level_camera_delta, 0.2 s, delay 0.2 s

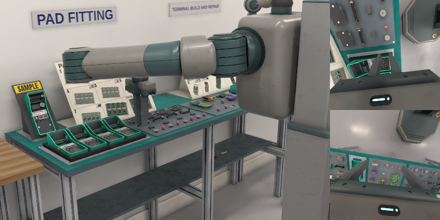R 377 357 1841, 0 100 0, -72 0 -70, 128. L -99 517 1517, 0 100 0, 69 0 -73, 27. Base. Camera 572, 0 30 96, 100 1 0

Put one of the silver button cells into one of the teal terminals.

R500500500500500500500 L551512523500500500500 B500500500
